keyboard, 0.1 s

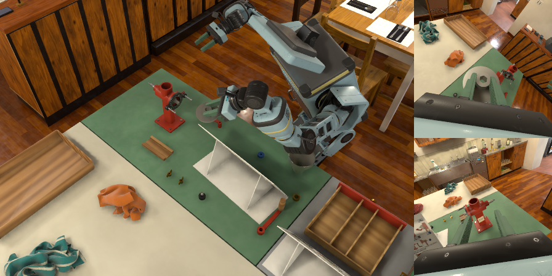R -32 1136 1533, -80 40 -44, -48 0 88, 51. L 5 988 965, -72 62 30, 23 -19 95, 29. Base. Camera 1501, 0 76 65, 100 0 0

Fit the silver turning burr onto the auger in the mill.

L> a1 f8 w24 i4 q3 l2 x28
